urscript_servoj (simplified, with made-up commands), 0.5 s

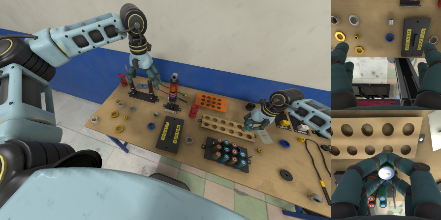R joints 80 54 -95 84 -95 76 -58, 525 -313 918, 1 0 -100, -2 -100 0, 0, tips 19 -4 131, 19 7 131, -19 6 131, -19 -5 131. L joints 105 55 -92 102 -80 98 -42, 470 238 1116, 0 0 -100, 0 -100 0, 112, tips 19 66 131, 19 -66 131, -19 -66 131, -19 66 131. Torso joints 757. Base. Camera 124 23 1447, 55 19 -81, 32 -95 0
right: servoj([1.3998, 0.9366, -1.6526, 1.4637, -1.6588, 1.3335, -1.0132])
right: rq_move(255)
right: set_thumb([0.019, -0.004, 0.131])
right: set_index([0.019, 0.007, 0.131])
right: set_middle([-0.019, 0.006, 0.131])
right: set_ring([-0.019, -0.005, 0.131])
left: servoj([1.8244, 0.9563, -1.5986, 1.7868, -1.3877, 1.7137, -0.7289])
left: rq_move(0)
left: set_thumb([0.019, 0.066, 0.131])
left: set_index([0.019, -0.066, 0.131])
left: set_middle([-0.019, -0.066, 0.131])
left: set_ring([-0.019, 0.066, 0.131])
set_torso([0.757])
set_base([0.000, 0.000, 0.0000])

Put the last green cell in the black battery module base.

right: servoj([1.3275, 1.2076, -1.6964, 1.9425, -1.7866, 1.2748, -0.7823])
right: set_thumb([0.019, 0.007, 0.125])
right: set_index([0.019, -0.009, 0.123])
right: set_middle([-0.019, -0.011, 0.123])
right: set_ring([-0.019, 0.011, 0.123])
left: servoj([1.8233, 0.9530, -1.5996, 1.7817, -1.3894, 1.7128, -0.7311])
